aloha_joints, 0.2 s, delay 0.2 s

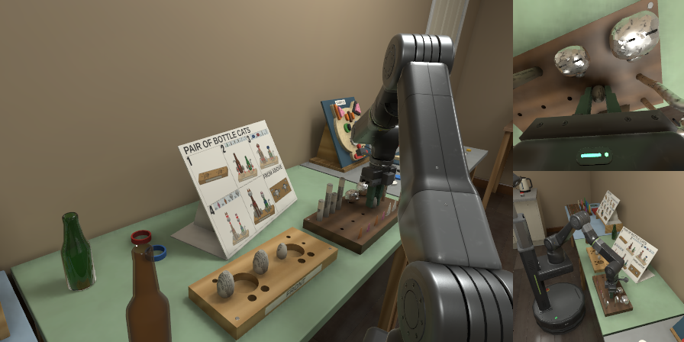R joints 64 56 60 0 64 -38, 277 -597 49, 0 0 -100, -44 -90 0, 23. Torso joints 377. Base. Camera 124 390 483, 48 -80 -35, -85 -53 5
[1.119, 0.979, 1.050, 0.003, 1.112, -0.664, 0.21, 0.377, 0.000, 0.000, 0.000]

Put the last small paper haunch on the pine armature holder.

[1.119, 0.954, 1.041, 0.003, 1.146, -0.664, 0.17, 0.377, 0.000, 0.000, 0.000]
